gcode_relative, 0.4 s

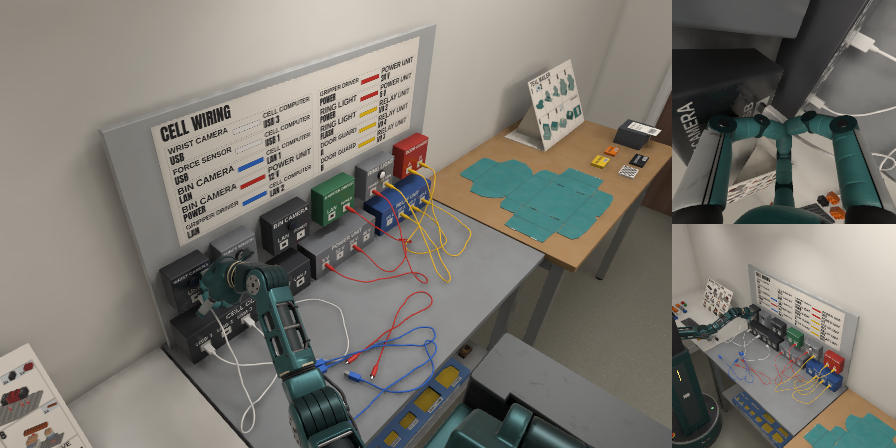R -83 -708 175, 25 -50 -83, 16 86 -48, 0, tips 0 -6 133, 9 5 139, -8 4 139. Base. Camera 258 8 976, -58 -54 -61, -69 73 1

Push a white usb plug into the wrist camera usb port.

G91 G1 X-0.1 Y-2.2 Z0.0 A-4.7 B0.1 C-1.6 S4.9
